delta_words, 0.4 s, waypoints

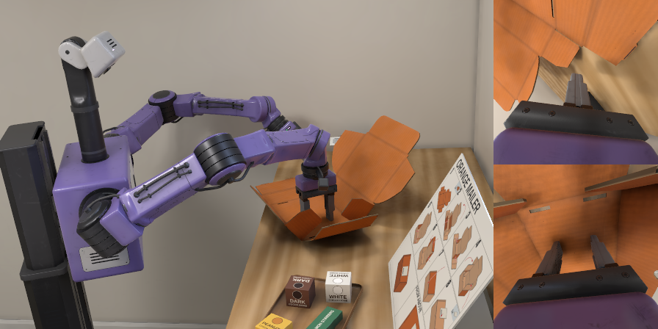R 117 727 1447, 0 100 0, -95 0 -30, 55. L 123 674 1735, 62 72 -31, -25 55 80, 0. Base. Camera 742, -3 36 93, 100 10 0

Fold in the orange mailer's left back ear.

R left 1 down 14 tipaway 0 open 1 L right 36 down 43 near 19 ccw 1 B500500500
